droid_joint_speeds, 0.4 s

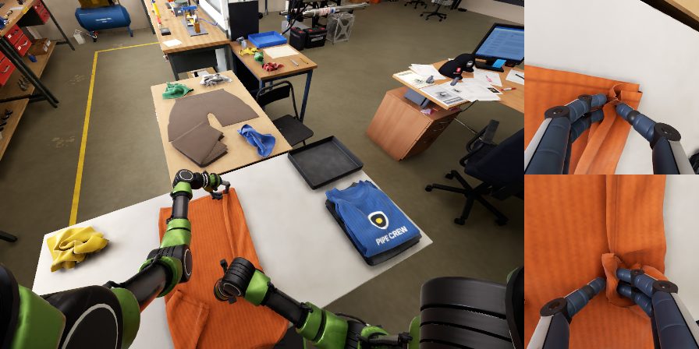R joints -63 -9 112 16 -83 129, 241 83 37, 18 -20 -96, 37 -89 25, 15, tips 0 -17 144, 12 15 146, -12 15 146. L joints 11 22 65 59 -73 98, 651 191 29, 14 -31 -94, 47 -82 33, 14, tips 0 15 144, 12 -16 146, -12 -16 146. Torso joints 667. Base. Head 0 52. Camera 109 1 867, 62 0 -79, 0 -100 0

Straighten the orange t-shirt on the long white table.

[-0.02, 0.01, 0.00, -0.01, -0.01, 0.02, 0.70, 0.000, -0.001, 0.001, 0.000, 0.000, -0.002, 0.000, 0.000, -0.001, 0.03, -0.01, 0.04, 0.00, -0.03, 0.01, 0.69, 0.000, 0.006, 0.000, 0.000, -0.003, 0.001, 0.000, -0.001, 0.000, 0.000, 0.000, 0.000, 0.000, 0.00, 0.00]
